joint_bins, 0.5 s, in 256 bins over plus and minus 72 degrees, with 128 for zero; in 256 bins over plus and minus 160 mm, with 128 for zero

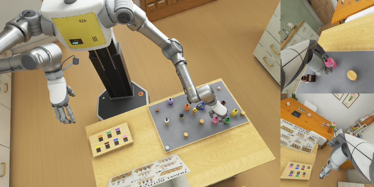R joints 99 42 -65 104 -109 94 -99, 562 11 548, 0 0 -100, 100 0 0, 104, tips 9 -10 133, 25 112 135, 7 113 135, -11 113 131. L joints 0 39 5 77 11 -57 51, 486 700 63, -1 0 -100, -61 -79 1, 22, tips 14 -24 134, 16 -77 136, 7 -48 80, -11 -43 71. Torso joints 874. Base. Camera 951 365 1253, -51 -9 -86, 5 99 -13

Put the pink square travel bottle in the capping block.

128 128 128 128 128 128 128 255 128 128 128 128 128 128 128 128 128 128 128 128 128 127 128 127 127 129 128 35 129 123 128 128 133 128 128 128 128 128 128 128 128 128 128 128
